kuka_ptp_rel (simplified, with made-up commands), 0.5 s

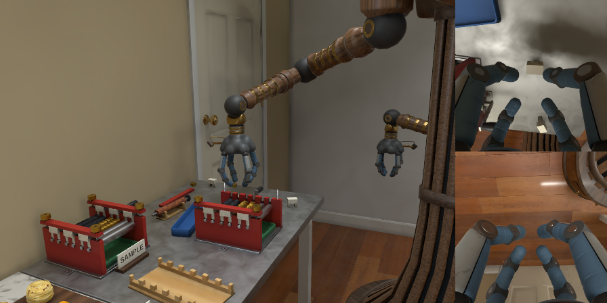R joints -50 -24 51 117 18 -101 -66, 421 -358 725, 0 -1 -100, 32 95 -1, 31, tips 0 -25 178, 26 0 179, 0 26 178, -26 0 179. L joints -17 75 112 112 -70 -76 71, 452 552 863, -5 0 -100, 99 -15 -5, 58, tips 0 39 179, 39 0 179, 0 -39 179, -39 0 179. Torso joints 413. Base. Camera -685 1362 1309, 81 -54 -23, -56 -83 -3

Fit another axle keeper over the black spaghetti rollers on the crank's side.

L: PTP_REL {A1 0.12, A2 -1.74, A3 1.88, A4 -1.60, A5 4.20, A6 1.18, A7 -2.16}
L: GRIP(58.2)
